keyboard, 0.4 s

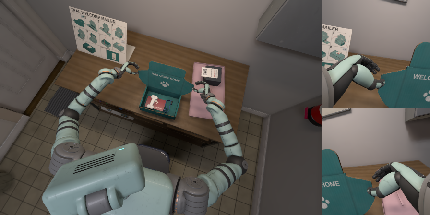R 215 804 410, -67 57 47, 57 0 82, 26, tips 13 20 104, 18 59 105, 4 59 105. L -139 802 517, 81 58 2, 3 0 -100, 25, tips 13 -22 104, 18 -59 105, 3 -60 105. Base. Camera 1797, 1 95 32, 100 -1 0

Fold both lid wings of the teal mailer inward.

R> a34 f2 w6 e2 x9 thumb 1 8 -2 index 0 -6 -1 middle 0 -3 -1 L> d32 f3 s14 q2 x6 thumb -1 3 1 index 0 2 1 middle 0 4 1
